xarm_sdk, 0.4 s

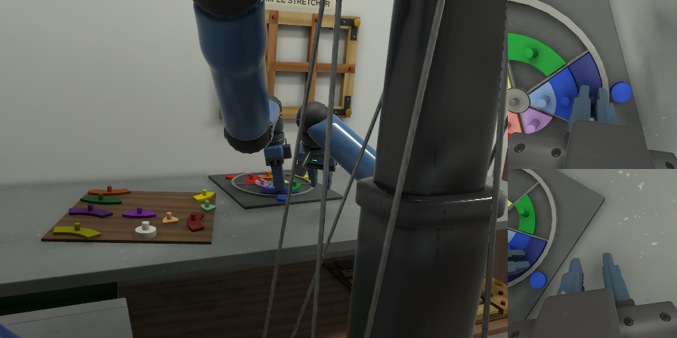R 452 -174 81, 40 -39 -83, -70 -71 0, 28. L 564 -106 41, -9 -19 -98, -90 44 0, 10. Base. Camera -544 402 409, 90 -35 -26, -35 -94 4
right.set_servo_cartesian([452.4, -174.3, 81.3, 179.9, -33.8, -44.6])
right.set_gripper_position(251)
left.set_servo_cartesian([563.9, -105.9, 41.1, 179.8, -12.0, -116.2])
left.set_gripper_position(93)
base.move(0.0, 0.0, 0.0)

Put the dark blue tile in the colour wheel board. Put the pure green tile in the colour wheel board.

right.set_servo_cartesian([452.3, -174.2, 81.6, 179.9, -33.8, -44.6])
left.set_servo_cartesian([563.9, -105.4, 36.7, 179.9, -12.0, -116.3])
left.set_gripper_position(192)
